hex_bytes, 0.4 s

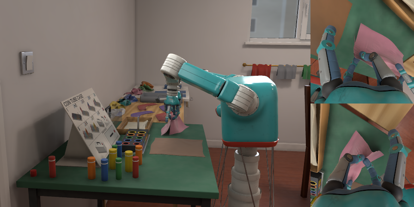R 115 385 1788, -5 100 1, 92 5 -39, 0, tips 0 -2 120, 75 0 122, 0 11 120, -76 0 122. L 91 384 1604, -4 100 2, -94 -4 33, 0, tips 0 -1 121, 76 0 122, 0 -14 121, -76 0 122. Base. Camera 481, 0 19 98, 100 -1 0

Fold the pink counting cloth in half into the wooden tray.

7E57036658867CA787FEF8008008008008008008008008008008008008058C4659768811804FFF800800800800800800800800800800800800800800800
